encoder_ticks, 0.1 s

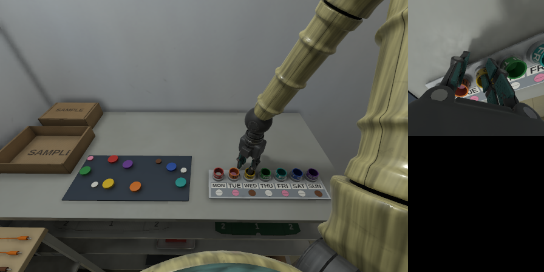R joints 151 26 -13 135 -56 -19 97, 487 -391 43, 0 0 -100, -92 -39 0, 37. Torso joints 634. Base. Head -24 42. Camera 126 -35 638, 67 -31 -67, -41 -91 0
3770,2339,1904,3580,1414,1837,3153,37,634,0,0,2048,1771,2529

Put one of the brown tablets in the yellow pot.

3769,2334,1901,3585,1413,1846,3155,37,633,0,0,2048,1772,2529
